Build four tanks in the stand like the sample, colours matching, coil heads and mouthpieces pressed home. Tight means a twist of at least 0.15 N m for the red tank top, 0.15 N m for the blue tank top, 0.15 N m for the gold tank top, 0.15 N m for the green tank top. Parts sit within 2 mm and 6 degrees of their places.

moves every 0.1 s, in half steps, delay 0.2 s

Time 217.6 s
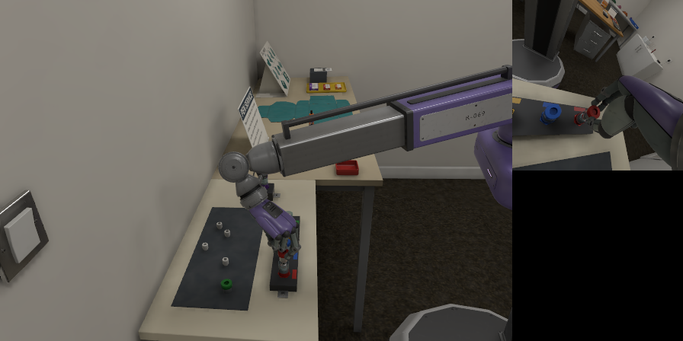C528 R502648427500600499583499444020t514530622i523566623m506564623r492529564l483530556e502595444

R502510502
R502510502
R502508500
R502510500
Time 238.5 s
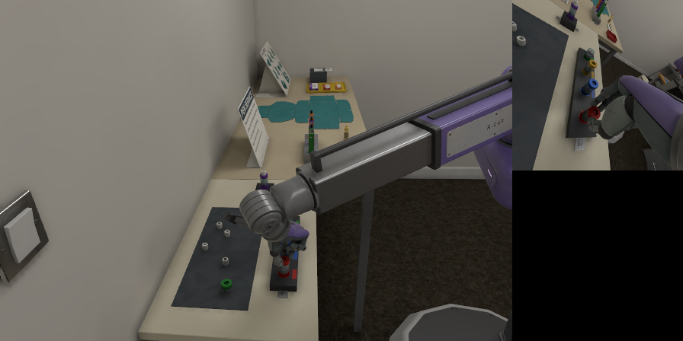C528 R502654427499600500559501581019t514530621i523564623m506563623r492529564l483531556e514599411

hold
hold
R502498500t501511497i500495499m500493498
Rt501504499i500498500m500497499r500500499
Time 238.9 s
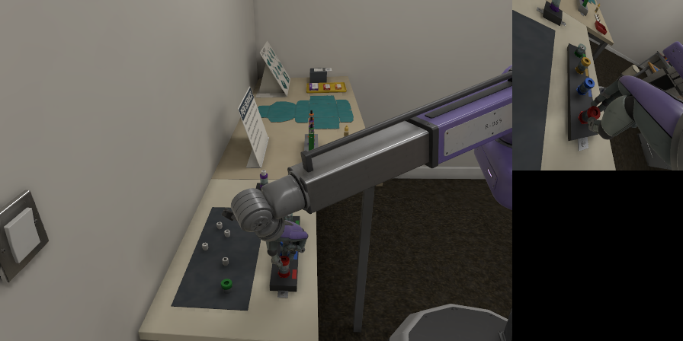C528 R502654427500600500567500575019t514529621i524564623m506564623r492529564l483531556e510599413

Rt500499500i499500500m500501500r500500501
R502498502500496500500i499501500r499500500
R502498502500476500500t500499500m500501500r500500499
R502498500500452500500i500501500m500501500r500500499
R502496500500422500500t500498500i500502500m500502500
R502496500500398502500t500496500i500504500m500504500
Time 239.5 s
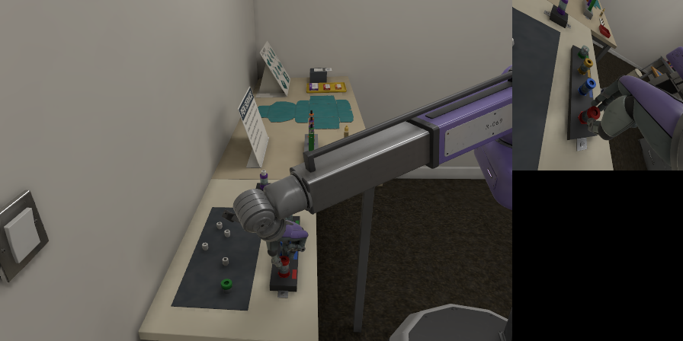C528 R502654427500600500555500584023t514527622i523566623m506565623r492529565l483531557e513599411

R502496502500386502500t500497500
R502498502500384502500i500503500m500504500r500500503l499500504
R502498502500384502500t501500500l499500505
R504498500500384502500r499502509l499501509
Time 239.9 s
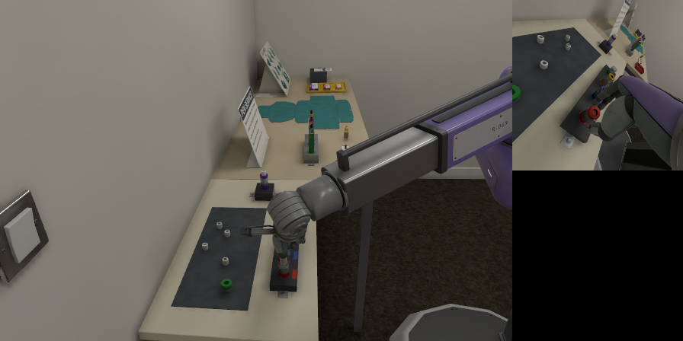C528 R502653427500600499486501599030t514524622i523570623m506569623r492529566l483531557e532598411

R504498500500384502500m501501500l500500505
R502498502500386502500r499501505l501500506
R502498504500384502500i500501500r500501503l500500505
R502498502498384504500r500501503l500502505
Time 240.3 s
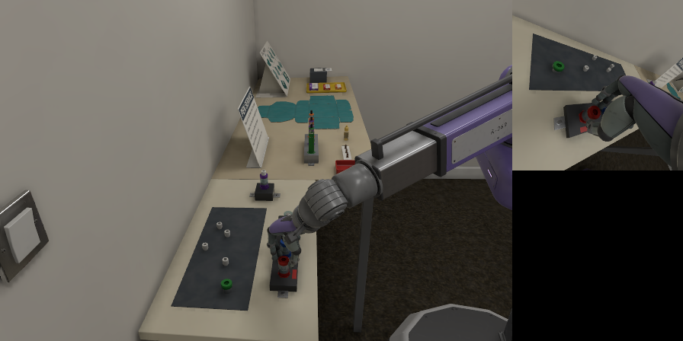C528 R502654427501600500420501560031t515524622i523570623m506571623r492530574l482531565e549598423

R502496502498390504500r500501503
R502496504498396504500l500501502
R500496504498400502500
R500498504498402502500l500500501
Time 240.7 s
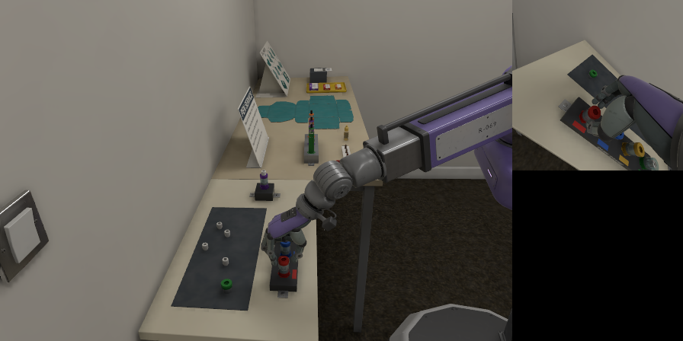C528 R502654427501600501400501497032t515524622i523571623m507571623r492531578l482532570e553597436

R498496502498398500500
R500496502498392500500
R500496502496386500500
R500498502496384500500
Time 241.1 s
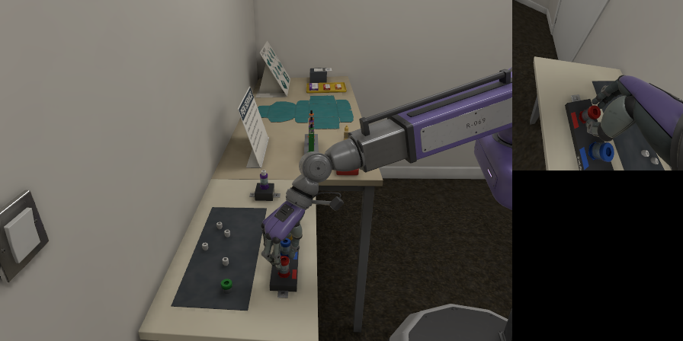C528 R502654427500600502431501428032t515524622i523571623m507571623r492531578l482532570e543597452

R500498500496384500500
R500496500498384498500
R500496502498384498500
R500496502500384498500
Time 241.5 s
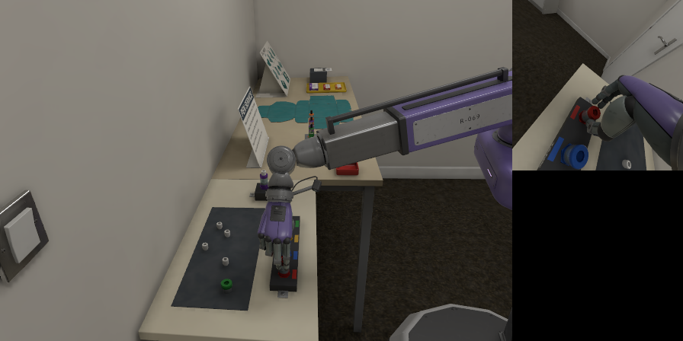C528 R502654427499600500502500400032t515524622i523571623m507571623r492532578l482532570e523598457

R502498502500384498500
R502498500500384498500
R500496500500392498500
R500496502502412498500
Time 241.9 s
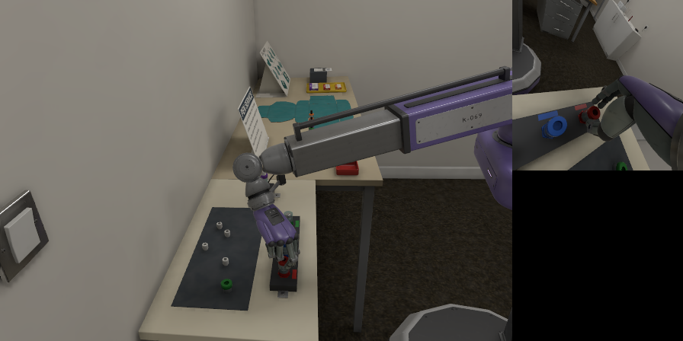C528 R502654427498600500565501424032t515524622i523571623m507571623r492532578l482532570e509598451

R502496502502440498500
R502496502502468498500
hold
hold
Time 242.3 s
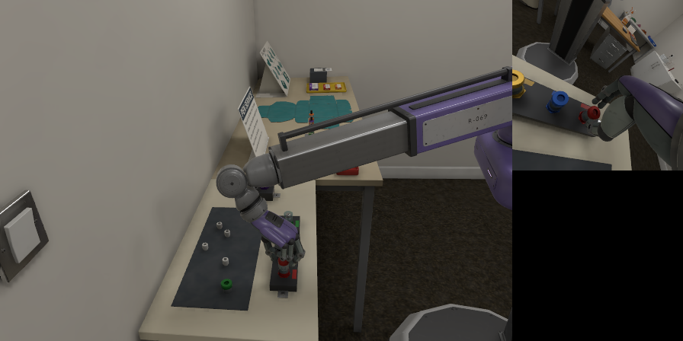C528 R502654427499600499595501468032t515524622i523571623m507571623r492532578l482532570e500599438

hold
Rt500503500i500496500m500496500
Rt500504500i500495500m500494500
Rt500504500i500494500
Rt500504500i500494500m500494500
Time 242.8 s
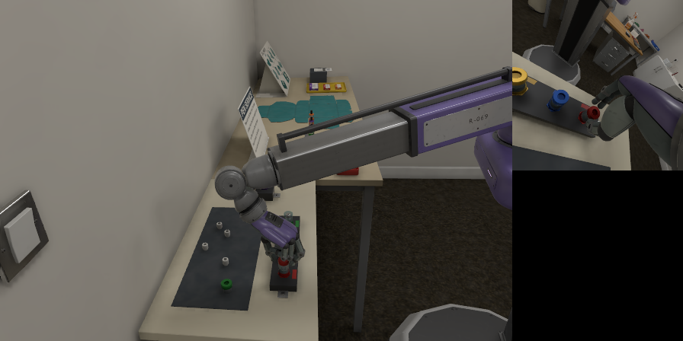C528 R502653427500600500595500470028t515526622i523569623m507569623r492532578l482532570e499599437

Rt500504500i500494499m500494499
Rt500502499i500498499m500498499
Rt501508497i500497499m499497498r500499497l501500498
Rt502515495i499495499m499495498r500499496l502499496
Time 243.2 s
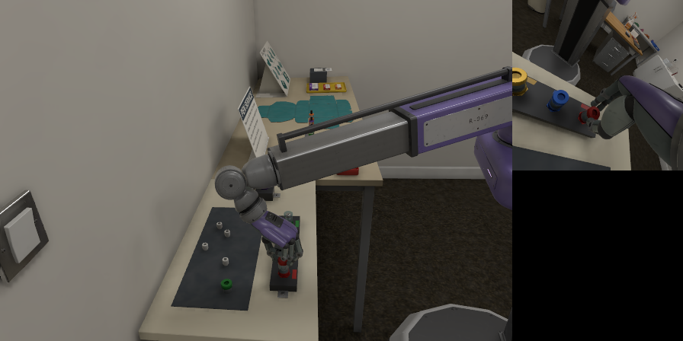C528 R502653427500600500595500469022t515527622i524564623m507564623r492532578l482532570e499599437

R502498500500502500500t502516495i499493499m499493497r500499496
R502498500500506500500t501514496i499492499r500499496l502499496
R502500502498516500500i499491498m500492497r500499496l501499496
R502500502498532500500r500499496l501499496
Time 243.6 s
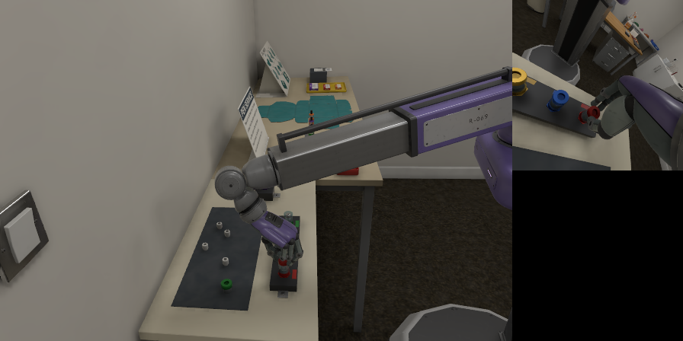C528 R502653427500600500595500469019t515530621i524565623m506565623r492531575l483531566e499599437

R502500502500556500500r500499496l501499496
R502500500500586500500r500499496l501500497
R502500502500606500500t503514496r500499496l501500497
R502500502498614500500r500499496
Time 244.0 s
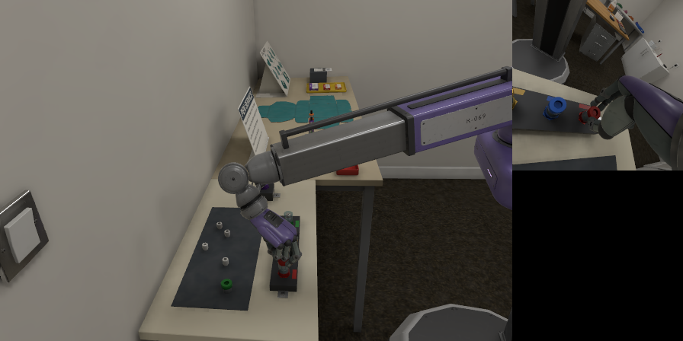C528 R502654427500600500582500443019t514530621i524563623m506564623r492529571l484530561e501599442

R502500502498618502500
R504500500500618502500r500500496l500501499
R504500500500618502500
R502500502500616502500
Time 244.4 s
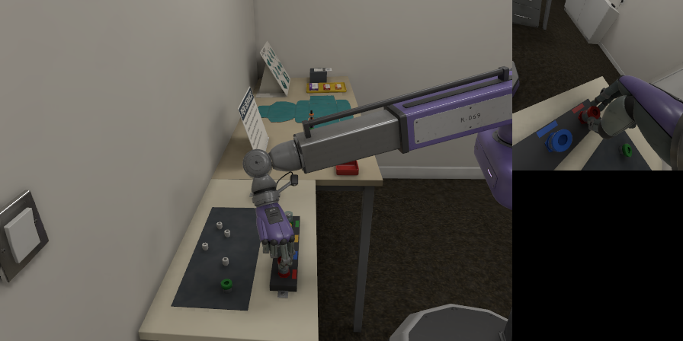C528 R502654427500600500510500400019t514530621i524563623m506564622r492528567l484530558e520599456

R502500502500616502500
R502500502500618502500r500500497l500501500
R504500502500614502500
R504500500500610502500
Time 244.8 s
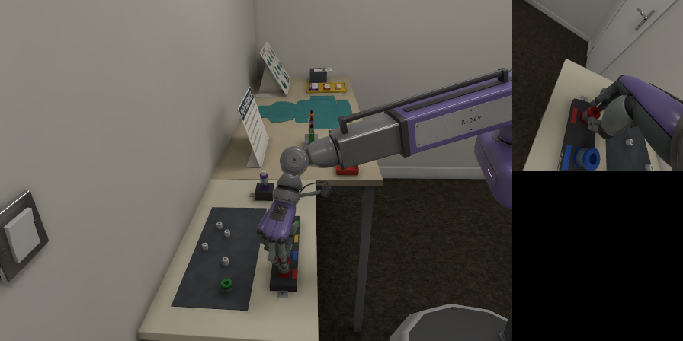C528 R502654427501600500436501423019t514530621i524563623m506564622r492528565l483531557e541598454

R502500500502604502500
R502500500502602502500
R502500500502600502500
R502500500502606500500
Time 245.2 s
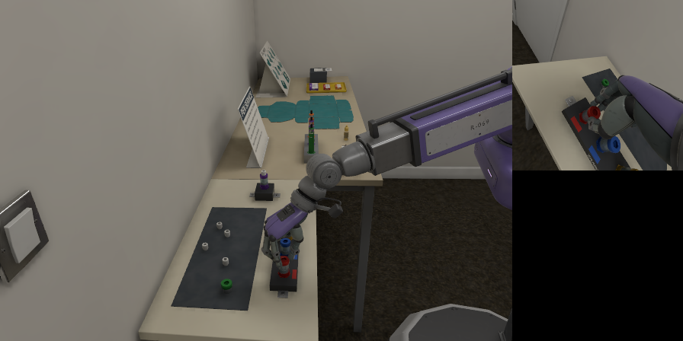C528 R502654427501600499403501477019t514530621i524563623m506564622r492528564l483532557e551598445

R500500500504612500500
R500500502504616500500
R500500502504618500500
R502500502502618498500
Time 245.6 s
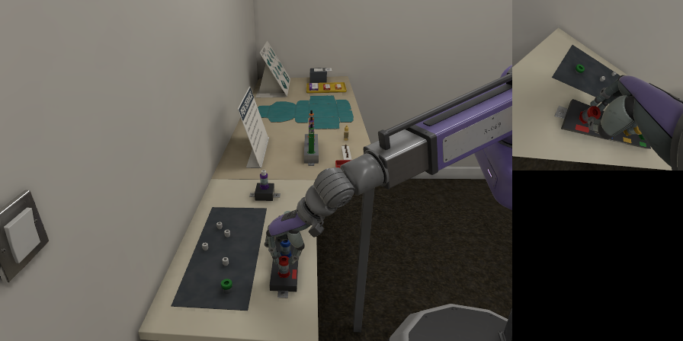C528 R502654427500600498412501547019t514530621i524563623m506564622r492528564l483532557e552598429

R502500500502614498500t504514495i498492498m500493498l501499500
R502500500502600498500
R500500500502580498500
R502500500502550496500
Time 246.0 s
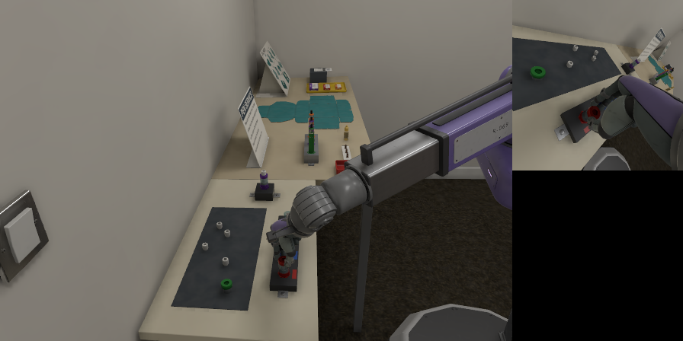C528 R502654427499600499470501596019t515530621i524564623m506564623r492528564l483531556e539598414

hold
R502500502500506498500
hold
hold
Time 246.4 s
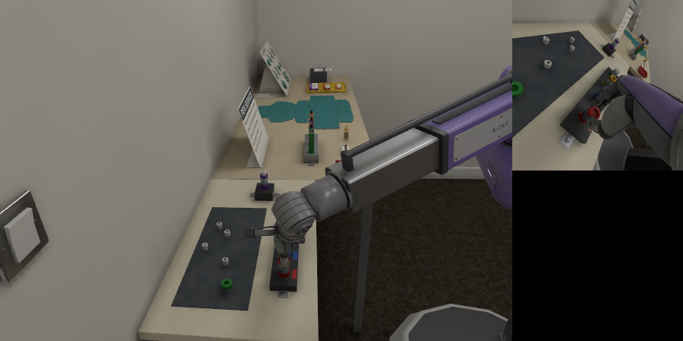C528 R502654427499600500500500600019t515530621i524564623m506564623r493528564l483531556e529599410

R502498500t502509498i499495499m500496499
Rt500501500i500499500m500499500r500500499
Rt500499500i500501500m500501500r500499500
R502498502500496500500r499500500
R502498502500478500500t501499500i500501500m500501500r500501500
R502496502500458500500i500501500r500501500
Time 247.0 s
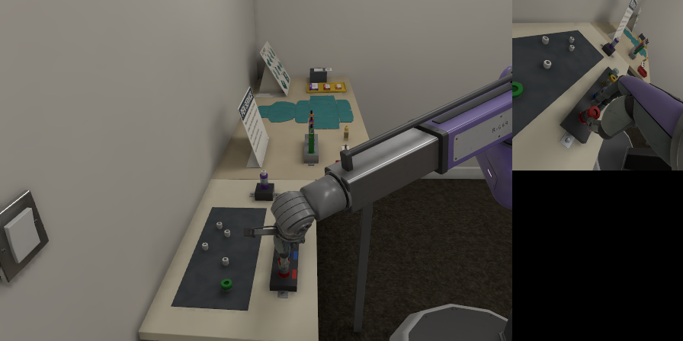C528 R502654427500600499500501600022t514528622i524565623m506566623r493528564l483531556e529598410

R502496500500432500500t500496500i500504500m500504500
R502498500500418500500m500504500
R504498500500422502500i500503500m500504500r500500501l500500501
R502496502500438502500t500499500i500502500r499501507l500500502
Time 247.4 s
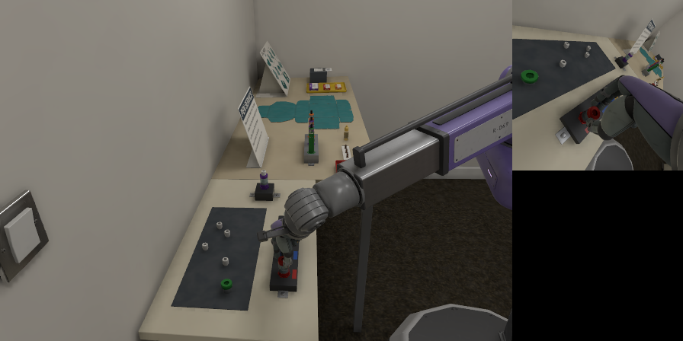C528 R502654427501600499460501592028t515525622i524568623m506569623r493529564l483531556e539598414

R502496502500462502500r499501506l499501507
Ri500501500r499502509l500500509
Rr499502507l500500509
Rr499501506l500501507
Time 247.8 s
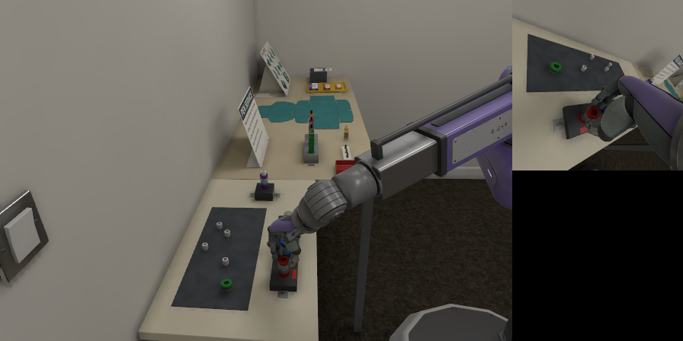C528 R502653427500600500435500576032t515524622i524570623m506571623r492530572l483531562e546598418

Rr500501503
Rt500503500i500496500m500495499l499502504
Rt500505500i500495500m500494500
Ri500494500m500494500
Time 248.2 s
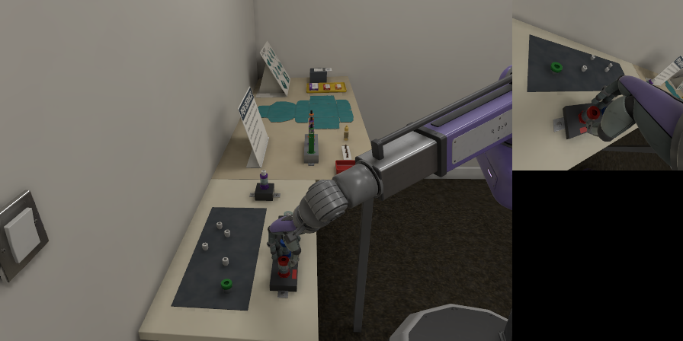C528 R502653427500600500435500576030t515524622i524570623m506570623r491531578l482532569e546598418

Rt500504500i500494500m500495500
Rt500501500i500494499m500499499
Rt501504499i499498500m500497499
Rt501512496i499496499m500494498r500499497l501499498
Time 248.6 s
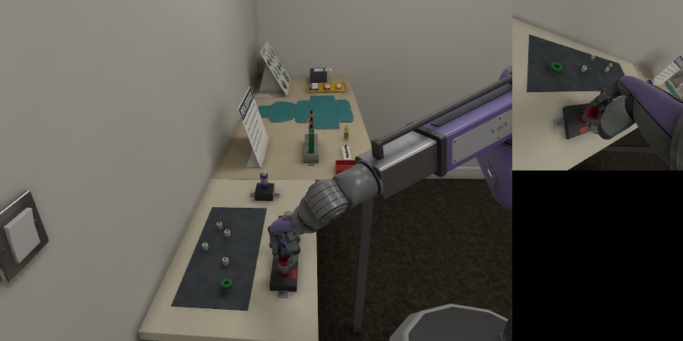C528 R502653427500600500435500576022t515527622i524564623m506565623r492532578l482532570e546598418

Rt502518494i498493498m500492497r500499496l502499496
R502500500500502500500t501514496m500493498r500499496
R502502502500506500500i499492498m499492497r500499496l502499496
R502504502500514500500t501514496r500499496l501499496
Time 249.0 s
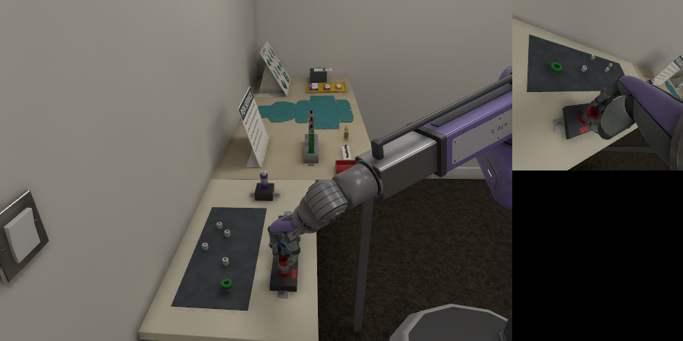C528 R502653427500600500436500576019t515529621i524564623m506564623r492531576l483532568e546598418

R502502502500522500500t501515495i499491498r500499496l501499496
R502502500500530500500t502517494m500491497r500499496l501499496
R502502500500532500500t503518494i498490498r500499496l501500496
R502502500500532500500r500499496
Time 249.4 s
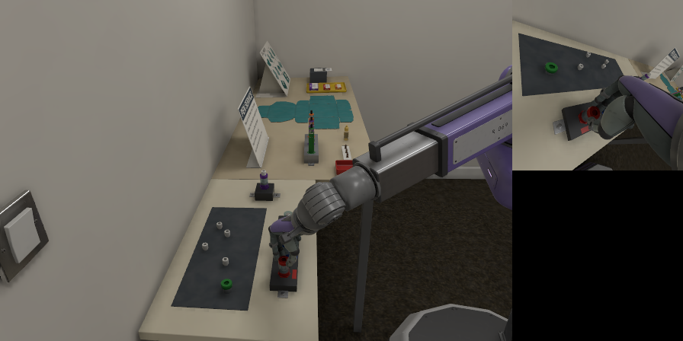C528 R502654427499600500446500584018t514530621i524563623m506563623r492529571l483530562e543598416

R502502502500532498500m500490496r500499496
R502502502500532498500r500499496l500501498
R504502500500534500500
R504502500500534500500
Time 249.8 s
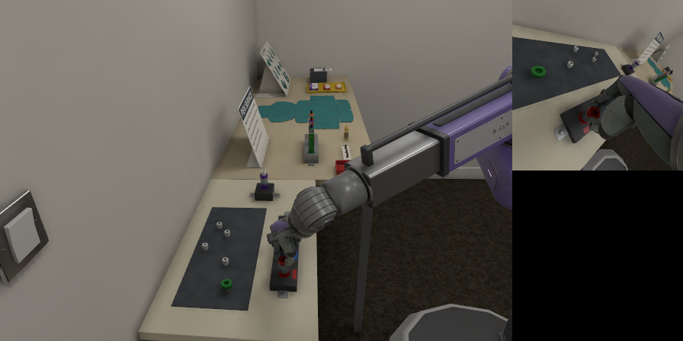C528 R502654427500600500466500594018t514530621i524562623m506563623r492528567l484530558e538598413

R502502500500532500500t504519493r500501497
R502502500498532498500
R502502500498532498500
R502502500500534500500
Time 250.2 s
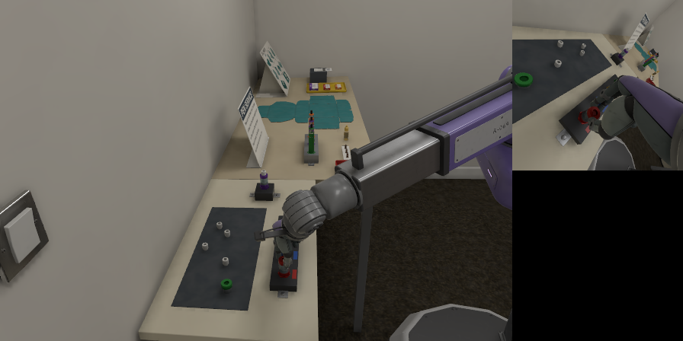C528 R502654427499600500487500599018t513530621i524562623m507564623r492528565l483531557e532599410

R502502500500534500500t506519494r499500498
R504502500500530500500
R504502500498520498500
R504502500498514498500t508519493m499489496
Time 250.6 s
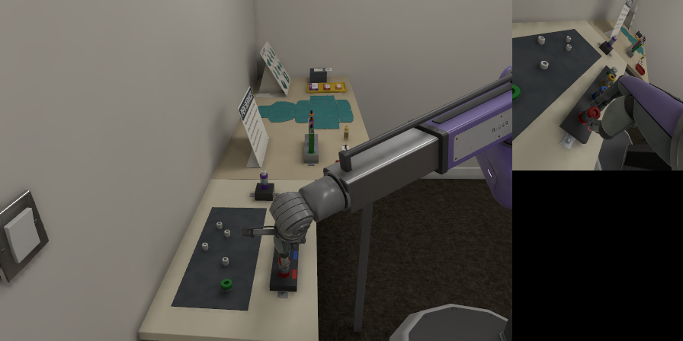C528 R502654427499600500506500600018t512530621i524562623m507564623r492529564l483531557e528599409

R502502500500512500500
R502502500500512500500
R502502500500512500500
R504502500500512500500
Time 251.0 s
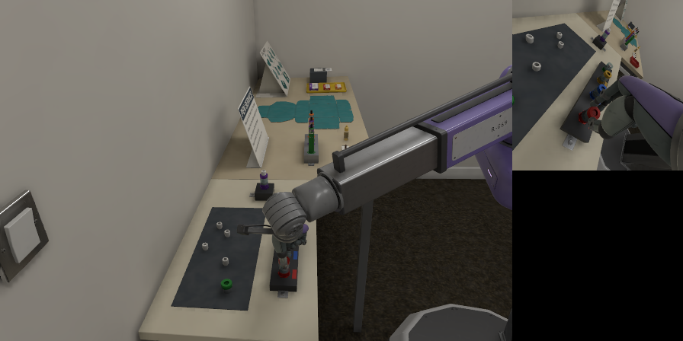C528 R502654427499600500517500599018t513530621i524562623m506564623r492528564l483531557e524599409

R504502500500512500500
R502502500498512500500
R502502500498512498500
R504502500498512498500
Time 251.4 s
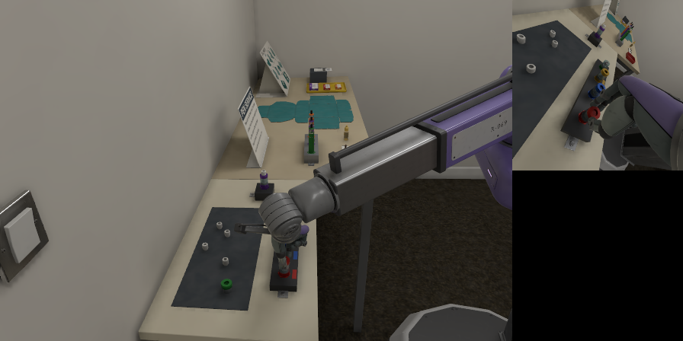C528 R502654427499600500524500597018t513530621i524562623m506564623r492528564l483531557e522599409

R504502500500512500500t508519493
R502502500500516500500
R502502500500524500500
R502502500498524500500
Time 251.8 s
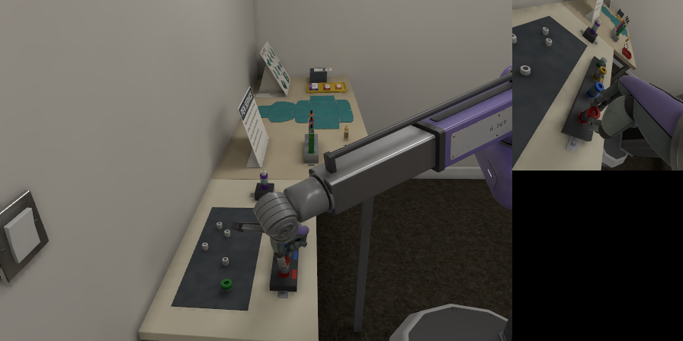C528 R502654427500600500532500595018t513530621i524562623m506564623r492528564l483531557e520599409

R502498500500492500500
R502498502500482500500t509519493i497490497
hold
hold
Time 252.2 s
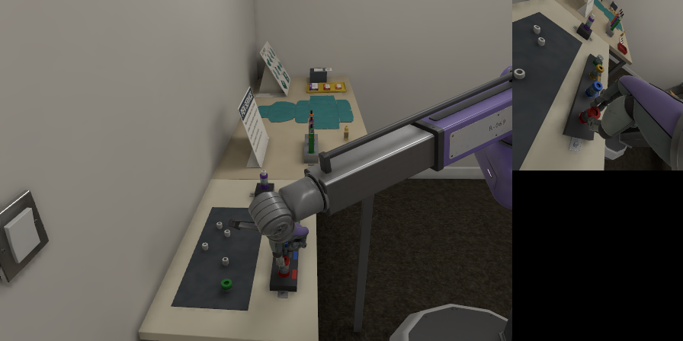C528 R502654427500600500534500594018t514530621i524562623m506564623r492528564l483531557e518599410

hold
R502500500500488500500t504510497i499495499m500495498r500500499
R502500498500478500500t499500500i501500500m501500500r500500501l501500500
R502500498500476500500t500499500i500501500m500501500r499500500l499500500
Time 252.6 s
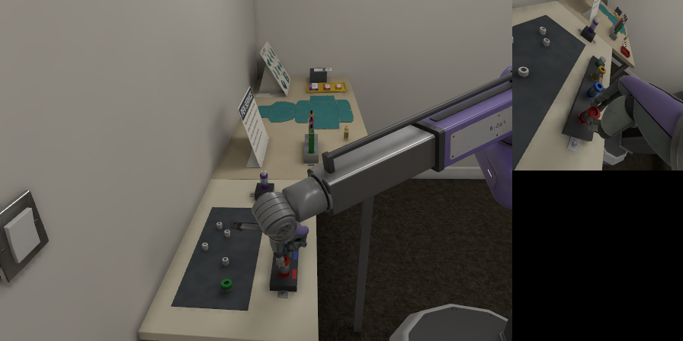C528 R502654427500600500530500595018t515530622i524563623m506564623r492528564l483531557e521599409

R502500500500482500500r500500499l499500500
Rt500499500i499500500m500501500r500500499l501500500
R500498502i500501500m500501500l501500500
Rt499495500i500505500m500506500r500500501l501500501
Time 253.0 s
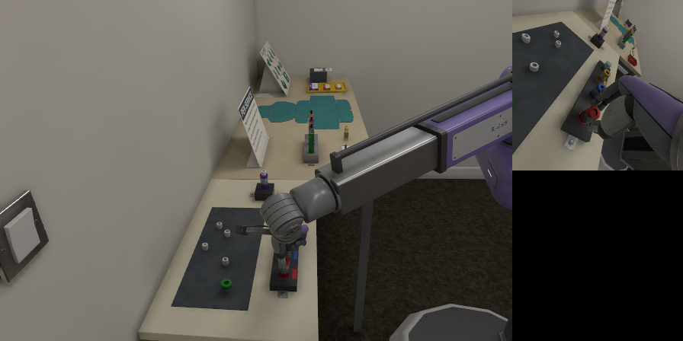C528 R502654427500600500517500598022t515528622i524565623m506565623r492528564l482531556e524599409

R502496502t500492500i500510500m500511500r500501505l500499505
R502488502m500509500r500501506l500500509
R502478502t500496500m500504500l500500506
R502470502r499502507l500500506
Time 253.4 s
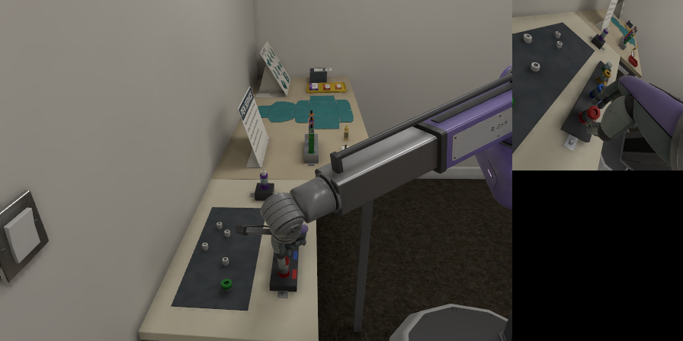C528 R502653427500600500517500598038t515521622i524573623m506575623r492529569l483530561e524598409

R502468502r499502506l500500505
R502476500r499502506
Rr500501503
Rl500501502
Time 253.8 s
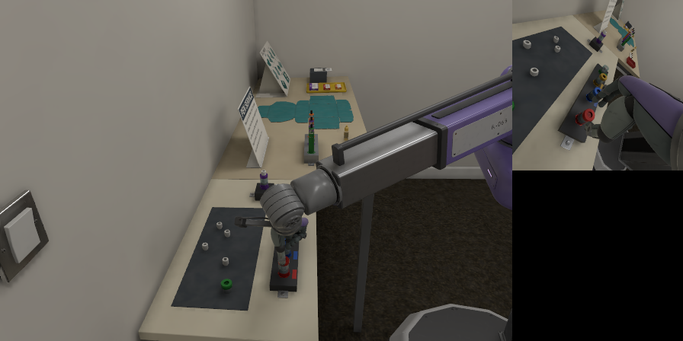C528 R502648427500600500518500598040t515520622i524575623m506575623r491531576l482530567e524594409

Rl500502503
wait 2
R490498499500490500500
R476498495500476500500
R451498490500454500500
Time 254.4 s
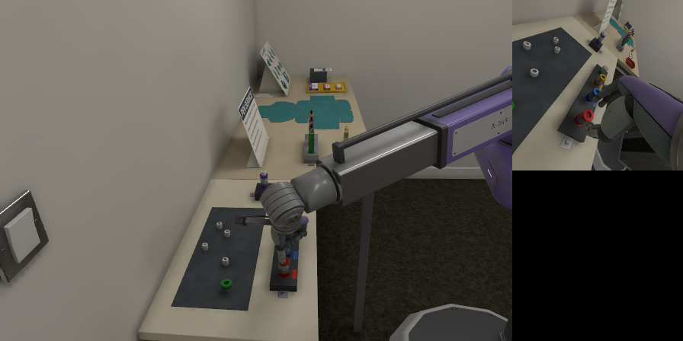C528 R502648427500600500517500599040t515520622i524575623m506575623r492532578l482532570e524594409

R429500484500432500500
R404504477500410500500
R392510474498396502500
R396528476498400502500
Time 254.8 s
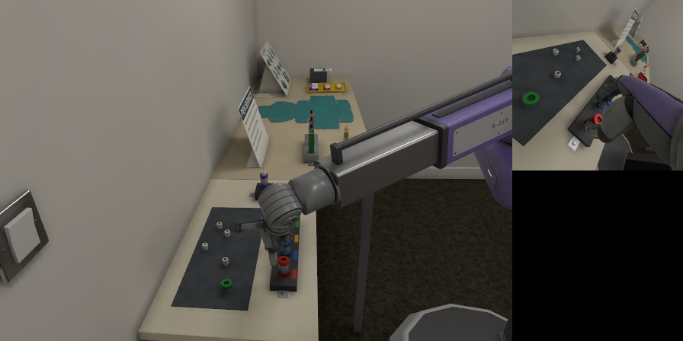C528 R491648424501600500482500598040t515520622i524575623m506575623r492532578l482532570e522594408

R412542480500414504500
R435544485500438504500
R461532492500460504500
R482518498498480502500
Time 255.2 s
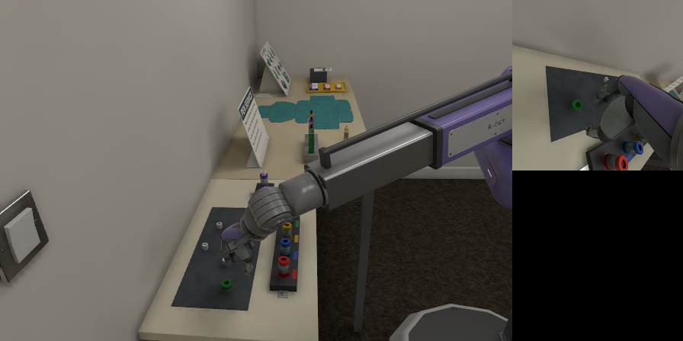C528 R472655420501600501427500569040t515520622i524575623m506575623r492532578l482532570e516600413

R496506500498492502500
hold
R502496500
hold
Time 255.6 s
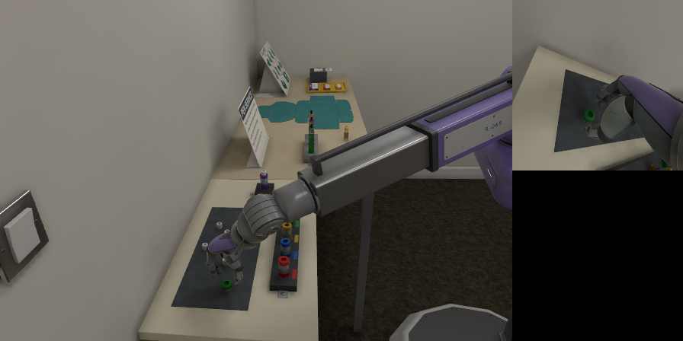C528 R468658419501600500419500559040t515520622i524575623m506575623r492532578l482532570e515603415

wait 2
R502506502t500503500i500496500m500495500
R502514502t500505500i500494500m500494500
R502518502i500494500m500494500
R502516502t500504500i500494500m500494500
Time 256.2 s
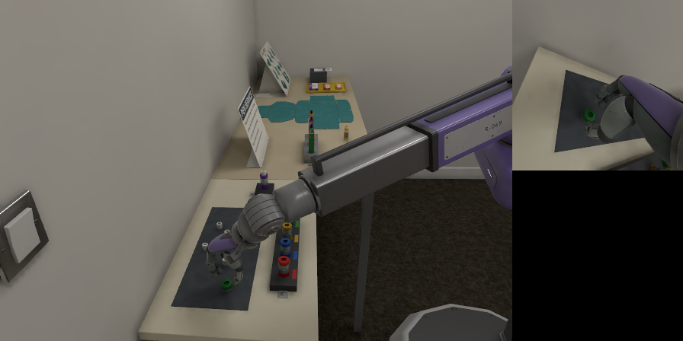C528 R468659419500600500419500559037t515521622i524573623m506573623r492532578l482532570e516604415

R502512500t500504500i500494500m500494500
R502508500t500504500i500494500m500494500
Rt500504500i500494499m500494499
Rt500501500i500494499
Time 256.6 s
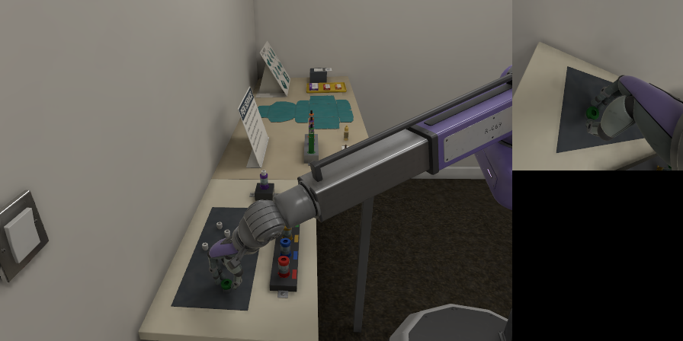C528 R468662419500600500419500559025t515525622i524566623m506566623r492532578l482532570e516606415

Rt500503499i499498500m500498499
Rt501510497i499497499m500496498r500499497l501500498
Rt502516495i498495499m500494497r500499496l501499496
Rt502516495i499493498m500493497r500499496l502499496
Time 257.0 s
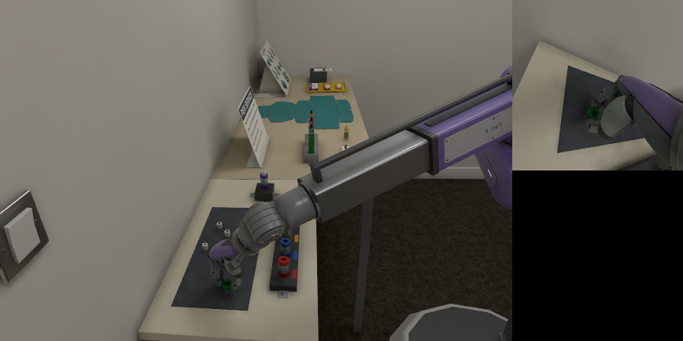C528 R468663419500600500419500559021t515526622i524562623m506562623r492532578l482532570e516607415

Ri499492498m499492497r500499496l502499496
Rt501514496r500499496l502500496
Rr500499496l501499496
R502494502500498500500r500499496l501499496
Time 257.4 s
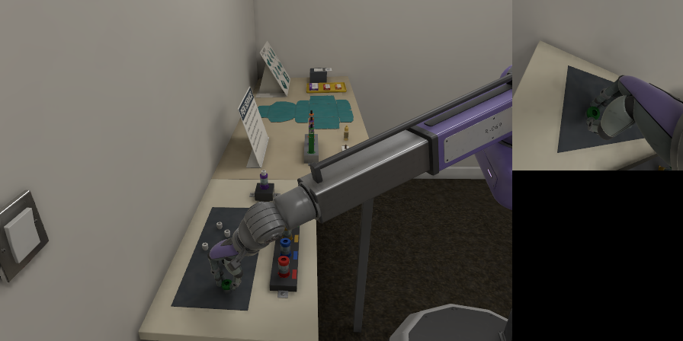C528 R468663419500600500419500559019t515528621i524562623m506562623r492531574l483531566e516607414

R504484504500496500500t501515495r500499496l500499496
R509466513500486500500
R517444526500468500500r500499496
R529430544500446500500
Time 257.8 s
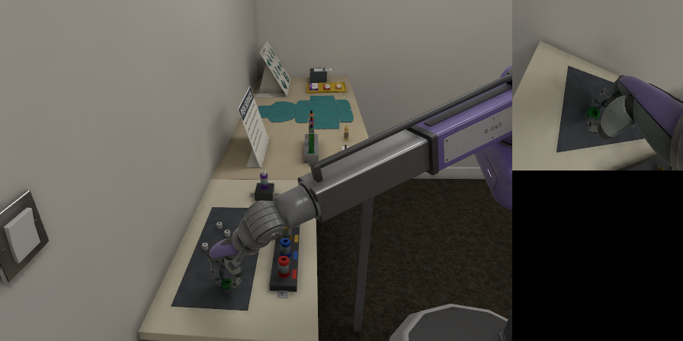C528 R468662419500600500418500558019t515528622i524562623m506562623r492529570l484530560e516606415

R542426559500422500500r500500496l500501499
R548440572500406500500
R552458576498400502500
R550476578498400502500r500500497l501501500
